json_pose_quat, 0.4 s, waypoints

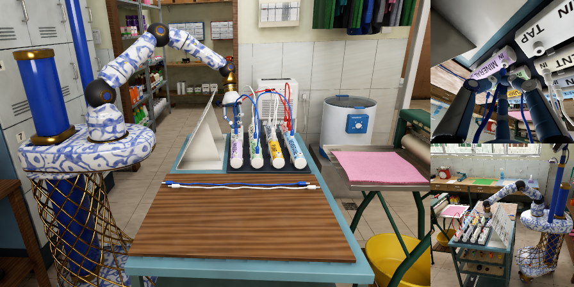R 564 177 934, 13 -36 -92, 95 32 1, 0, tips 0 -10 147, 4 2 145, -8 5 147. Base. Camera 582 -1065 1345, -8 93 -37, 100 7 -4
{"arm": {"position": [0.564, 0.177, 0.934], "rotation": [0.164, 0.573, 0.795, -0.110], "gripper": 0.000, "thumb": [0.000, -0.010, 0.147], "index": [0.004, 0.002, 0.145], "middle": [-0.008, 0.005, 0.147]}, "base": [0.000, 0.000, 0.000]}

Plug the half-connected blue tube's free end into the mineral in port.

{"arm": {"position": [0.568, 0.173, 0.926], "rotation": [0.163, 0.573, 0.796, -0.111], "thumb": [0.000, -0.004, 0.144], "index": [0.001, 0.000, 0.143], "middle": [0.001, -0.001, 0.142]}}
